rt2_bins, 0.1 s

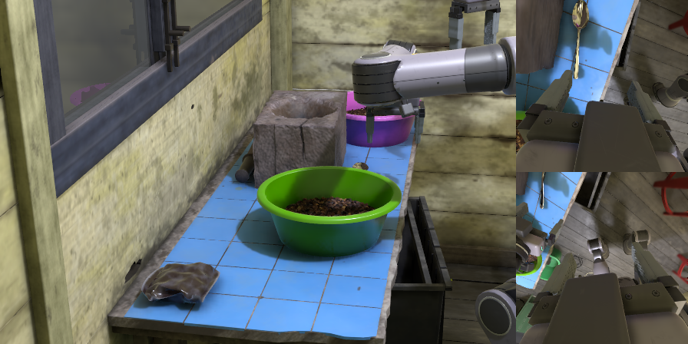R 396 77 332, 0 0 -100, 0 -100 0, 94. L 450 250 137, 27 -19 -94, -60 -80 -1, 94. Camera -940 1460 747, 80 -49 -35, -53 -85 -3

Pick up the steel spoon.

0 128 128 128 128 128 128 0 131 129 126 128 128 128 22
